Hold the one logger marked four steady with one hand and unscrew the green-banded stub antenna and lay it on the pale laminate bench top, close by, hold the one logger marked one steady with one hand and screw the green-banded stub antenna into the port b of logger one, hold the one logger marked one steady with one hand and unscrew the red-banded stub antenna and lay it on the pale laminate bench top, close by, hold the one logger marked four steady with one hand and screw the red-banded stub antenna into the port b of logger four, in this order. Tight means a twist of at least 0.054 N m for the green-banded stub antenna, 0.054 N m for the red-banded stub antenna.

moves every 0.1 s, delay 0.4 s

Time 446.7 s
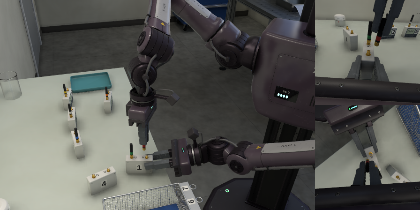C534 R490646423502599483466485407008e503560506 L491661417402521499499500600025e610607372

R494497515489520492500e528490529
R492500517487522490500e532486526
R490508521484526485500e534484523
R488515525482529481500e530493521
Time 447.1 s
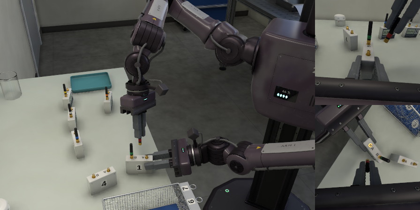C534 R487645428504595468442476422008e505568520 L491661417402521499499500600025e610607372

R488525527481529477500e517511521
R488533526481526476500
R492535516487518483500
R497533506494509491500
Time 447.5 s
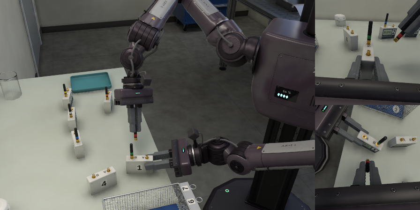C534 R483648436505585447414477455008e520562531 L491661417402521499499500600025e610607372

R501524501
R502516502
R501510504
R501508504501500500514
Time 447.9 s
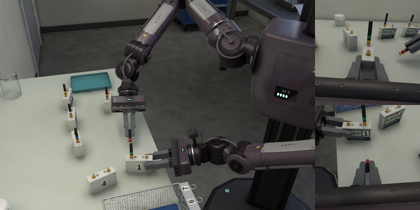C534 R478663444507567426400500490008e522571539 L491661417402521499499500600025e610607372

R501504502500500500508
hold
hold
R503500500501500500500
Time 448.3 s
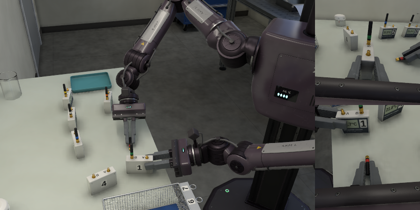C534 R478668445507567426400500491009e520572538 L492661417402521499499500600025e610607372

hold
hold
hold
hold
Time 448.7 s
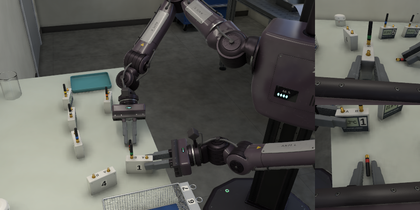C534 R478669445507567426400500491017e520572538 L491661417402521499499500600025e610607372

R502490500500500500512
R502479499501501499524
R502468496504505496500
R504462491508510491500e511492503
R506458484514519484500
R507457479520526479500
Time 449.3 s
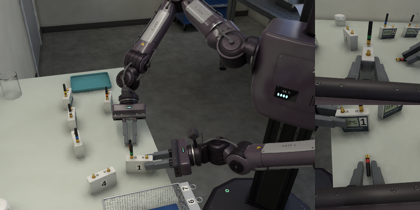C534 R478666445507567426400500491017e522571539 L491661417402521499499500600025e610607372

R507460479520528481500
R507465480517527485500e474502480
R507470482516525487500e468505475
R506478484515525489500e468501469
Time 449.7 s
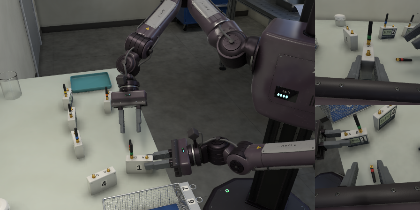C534 R480649440505577437403518515040e524567538 L491661417402521499499500600025e610607372

R506484485514525491500e474493465
R506488485514524492500e481484461
R506497484514525493500e485480457
R507506483514527495500e489478453
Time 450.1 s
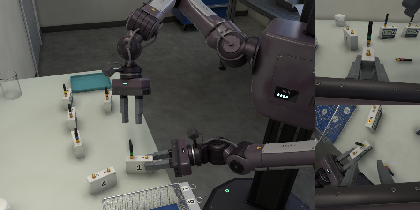C534 R482636432504589455420529553040e515567531 L491661417402521499499500600025e610607372

R507513483515528496500
R507522482516531498500
R507530483514529499500
R506533490508517500500
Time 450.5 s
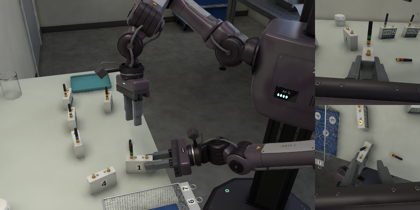C534 R484632426502597475451523584040e506561515 L491661417402521499499500600025e610607372

R503533498502506500500
R501533502
R501531502
R501527500
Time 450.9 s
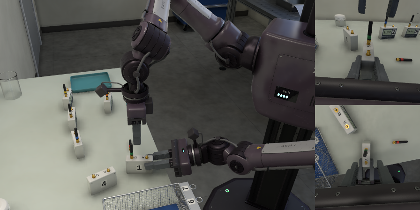C534 R486644417500600500497501600040e503553488 L491661417402521499499500600025e610607372

R501520500500500501460
R501509500
hold
hold
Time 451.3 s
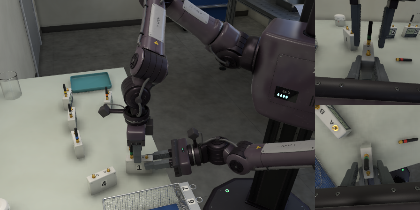C534 R487658417500600500499500600040e499558485 L491661417402521499499500600025e610607372

R502499501
hold
hold
hold
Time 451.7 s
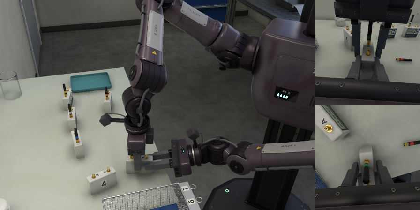C534 R486662417500600500499500600031e499559484 L491661417402521499499500600025e610607372

L501499500500500500525
hold
hold
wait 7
R501498500 L503499501
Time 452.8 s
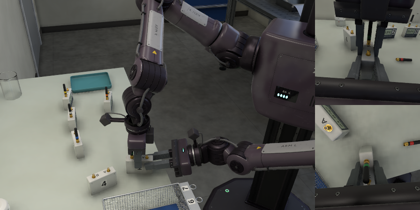C534 R487662417500600500499500600025e499559484 L492661417402521499499500600025e610607372

R501495500 L508498501
R499492502500502500500 L514496500
R494492506500507500500 L520494500
R487494511500514500500 L523494501500500501500
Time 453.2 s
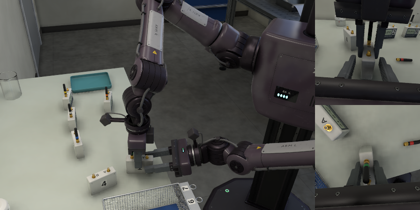C534 R487662417500600500499500600025e499559484 L491661417402521499499500600050e610607372

R477497517500523500500 L520496501
R470498522500530500500 L514497501
R468499523500533500500
R468499523500533501500
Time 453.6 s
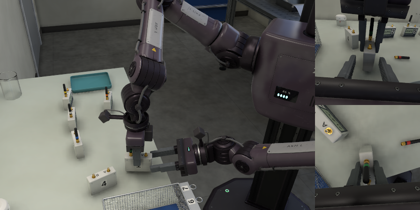C534 R484660418500600500507500600025e499560487 L498660417402521499499500600050e614604369

R468499524500533501500
R470499524500532500500 L502499500
R471498522500531500500
R475500519501527501500e500500499
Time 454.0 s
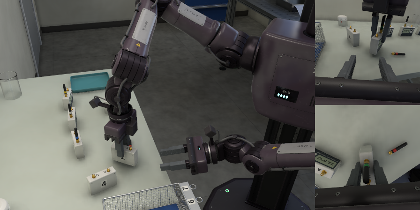C534 R471660428501600500551500586025e497565495 L503659417402521499499500600050e615603367

R485505512501516501500e500497495
R495507505500506500518
R500505502
hold
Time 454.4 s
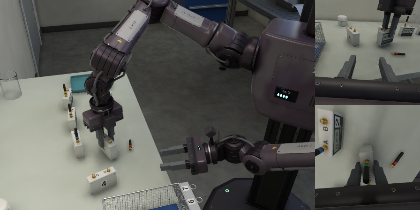C534 R457660438501600499585500552025e496568498 L503659417402521499499500600050e615603367

hold
hold
hold
hold
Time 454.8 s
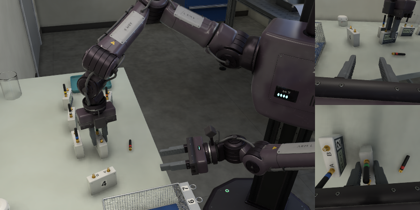C534 R454662440501600500590500544025e496568498 L503659417402520499499500600050e615603367

hold
hold
R502489500
R502478500
R502467501e509482496
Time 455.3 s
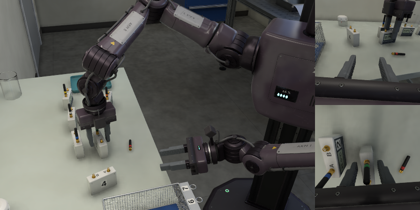C534 R454663440501600500590500544043e496568498 L503659417402521499499500600050e615603367

R501460501e514473493
R502456499500498501500e517468489
R502459495500493500500e516472485
R505474482500477500500e510481477
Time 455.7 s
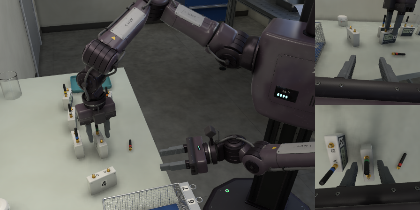C534 R454656440501600500590500544043e497567498 L503659417402521499499500600050e615603367

R507489469500461500500e504489468
R508498462501453500500e500496465
R509501460500452500500e497502466
R509502461500451500500e496506468
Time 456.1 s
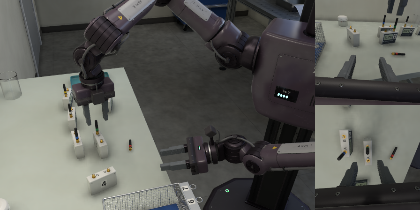C534 R455638436500600499581500558043e505552493 L503659417402520499499500600050e615603367

R509501462499451500500e496508467
R509501462499452500500e497510467
R508501463499455501500e498511467
R507501472500464500500e501508473
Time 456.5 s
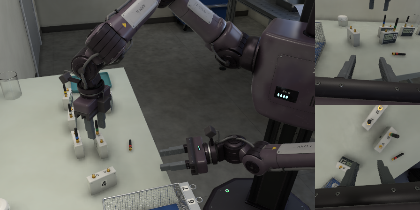C534 R458639418500600501521499598043e504552478 L503659417402521499499500600050e615603367

R505500482500476500500e502505480
R503499491499488500500e501504489
R502499498499496500500
hold
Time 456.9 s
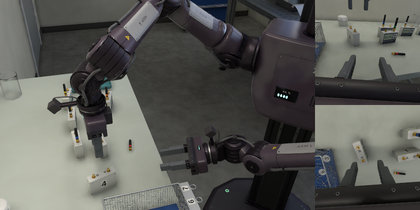C534 R461640403500600501457499590043e504555465 L503659417402521499499500600050e615603367

hold
R501507500
R501516500
R500524500
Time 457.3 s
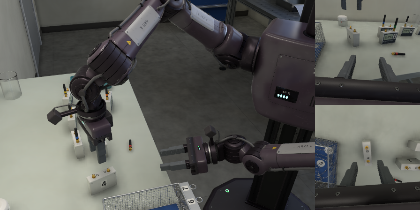C534 R461640400501600500447500585043e504556464 L503659417402521499499500600050e615603367

R500528500500500501500
R500531500
R501530500
R502525501
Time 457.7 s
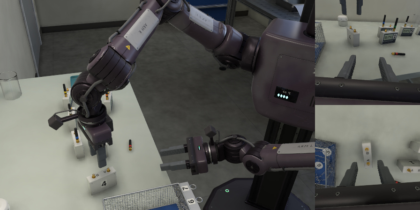C534 R461646400501600500447500585043e502558463 L503659417402521499499500600050e615603367

R502518501499500500460
R501508501499500500460
R501501500500500500460
hold
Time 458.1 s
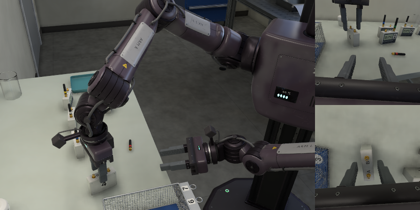C534 R461660400500600501447499585043e499564462 L503659417402521499499500600050e615603367

hold
R501499501500500500473
L501499501
hold
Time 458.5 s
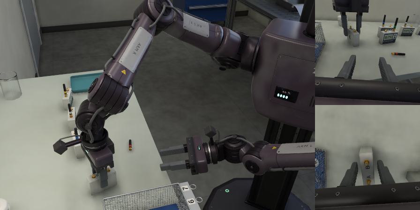C534 R461662400500600500447500585034e499565462 L503659417402521499499500600050e615603367

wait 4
R506494503500502501500
R511489507500506501500
R522490514500513500500
R532495521500519500500
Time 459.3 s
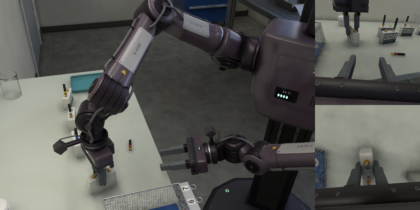C534 R461662400500600500447500585024e499565462 L503659417402521499499500600050e615603367

R535498524500521500500
R535499523500521499500e492508530 L500500500
R534500522500521499500 L494501500
R531500520500519500500 L488502500
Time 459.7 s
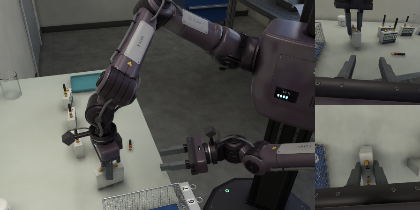C534 R468659404500600500460500591024e498563468 L503659417402521499499500600050e615603367

R521504514500512500500 L484503500
R510508506500505500500 L483503500
R503506502 L484503500
L487502500
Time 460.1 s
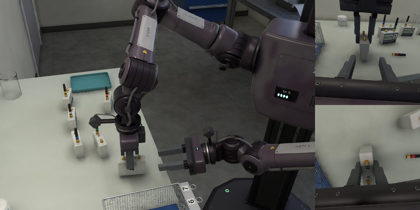C534 R482660414500600500491500600024e495566483 L500659417402521499499500600050e615603368

R502499501500500500500 L493500500
L499499500
hold
R501499500
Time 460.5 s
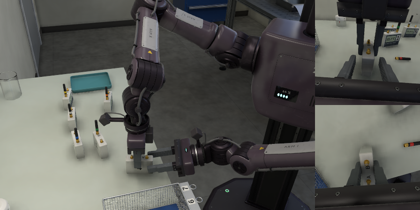C534 R486662417500600500499500600025e494568487 L492661417402521499499500600050e610607372

hold
hold
R500499500
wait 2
R501500500
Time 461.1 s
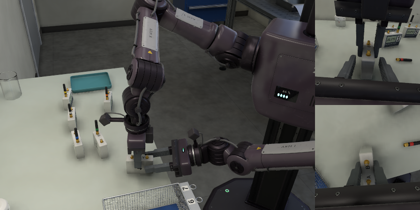C534 R486662417500600500499500600024e494568487 L491661417402521499499500600050e610607372

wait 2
R501500500500500500514 L501499500500500500460
R501500500500500500512 L501499500500500500460
L501499500500500500460
hold
L501499501500500500460
hold
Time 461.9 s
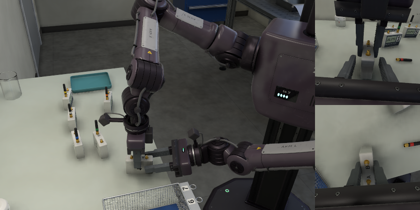C534 R486662417500600500498500600024e494568486 L492661417402521499499500600050e610607372

hold
hold
R501494501
R501485501
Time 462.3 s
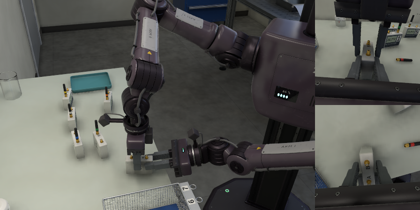C534 R486662416500600500498500600036e494568486 L491661417402521499499500600025e610607372

R501474501499499501500e508485503
R501464503498495500500e514476509
R499465509494487500500e512485525
R496475516488477501500e504508546
R496484519486472502500
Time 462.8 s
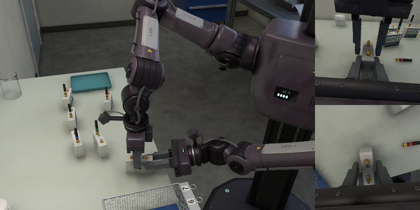C534 R486658417500600500498500600036e496565488 L491661417402521499499500600025e610607372

R497490515488476502500
R498492510491482503500
R499493509493485503500
R500493509493486503500e503522521
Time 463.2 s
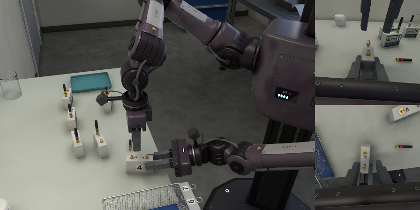C534 R485646420500599489478510597036e499563500 L492661417402521499499500600025e610607372

R499493510492485504500e512504524
R498491512490483506500e521490527
R498491514489482507500e527485529
R498491514489482507500e527488526 L501499500
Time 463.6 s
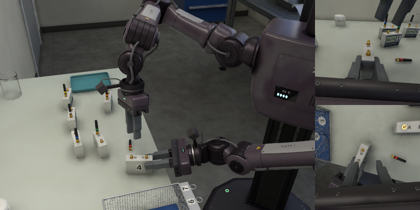C534 R483643426502597474449523583036e499577516 L491661417402521499499500600025e610607372

R497489516487478509500
R495485520483472513500
R494486524480469518500
R495490525479469521500
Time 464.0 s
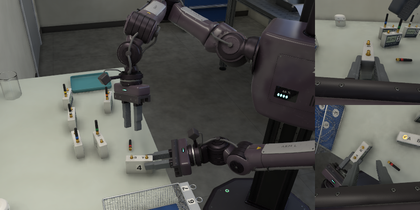C534 R482639430503592461428529563036e508575528 L491661417402521499499500600025e610607372

R496505521481475519497
R497527515486482515500
R498543509492489510500 L501499500
R500548504497496504500
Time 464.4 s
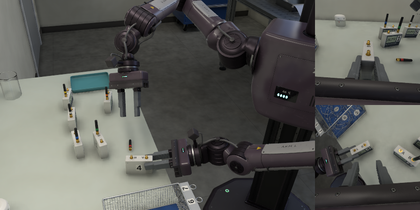C534 R480634439505581441405522522036e525572541 L491661417402521499499500600025e610607372

R501542502
R502530501
R502517501
Re496506500
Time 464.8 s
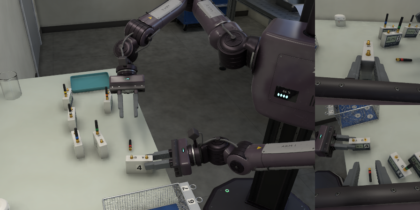C534 R478644446507568427400501491033e532574546 L491661417402521499499500600025e610607372

hold
hold
hold
R501506500
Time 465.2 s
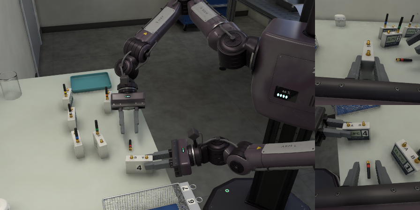C534 R478658446507567426400500490033e527576544 L491661417402521499499500600025e610607372

R501512500
R501516500
R502517500
R501515501499501501500
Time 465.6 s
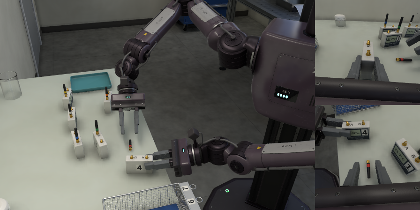C534 R478659446507567426400500490033e527578545 L491661417402521499499500600025e610607372

R501511501500501501467
hold
R502500500500500500500
hold
